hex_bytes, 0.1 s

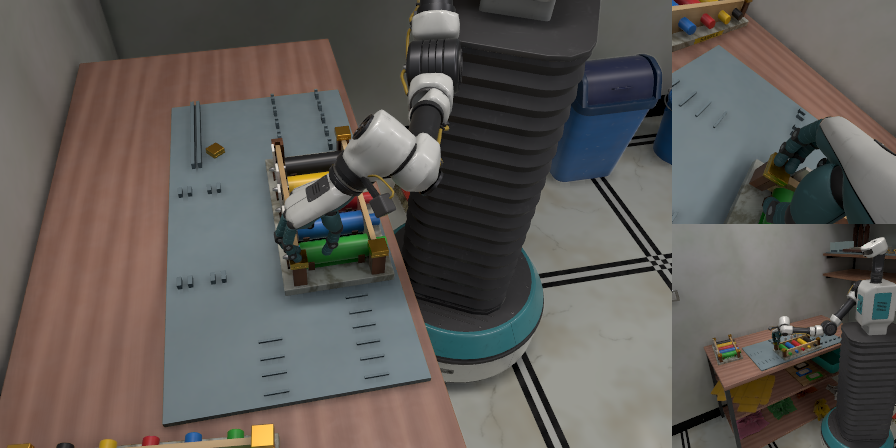R -46 696 591, -3 100 -3, -99 -3 -17, 33, tips 15 22 124, 23 70 125, 6 70 124, -10 40 66, -22 39 59. Base. Camera 1621, -1 73 68, 100 1 0

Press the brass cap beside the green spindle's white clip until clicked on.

800800800800800800A4180080080080580E804802803812800800800800800800800800800
